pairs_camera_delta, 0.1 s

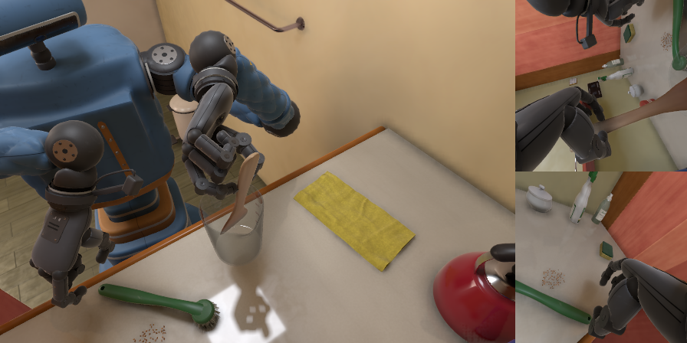R -272 171 531, 5 67 74, -41 69 -59, 24, tips 17 19 108, 26 74 109, 6 44 75, -13 40 67. L -18 17 424, 66 73 -17, 67 -46 58, 10, tips 17 -26 109, 25 -59 110, 6 -45 64, -14 -43 56. Camera 602, -5 -67 -74

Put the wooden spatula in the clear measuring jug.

R: position x=+0 y=+0 z=+0 grip=+1 thumb thumb_x=+0 thumb_y=+0 thumb_z=+0 index index_x=+0 index_y=+0 index_z=+0 middle middle_x=+0 middle_y=+0 middle_z=+0 ring ring_x=+0 ring_y=+0 ring_z=+0 | L: position x=+3 y=+19 z=+21 rotation rx=+0.4 ry=-0.1 rz=+0.1 grip=-10 thumb thumb_x=+3 thumb_y=-16 thumb_z=-9 index index_x=-2 index_y=+20 index_z=-15 middle middle_x=+0 middle_y=+0 middle_z=+0 ring ring_x=+0 ring_y=+0 ring_z=+0
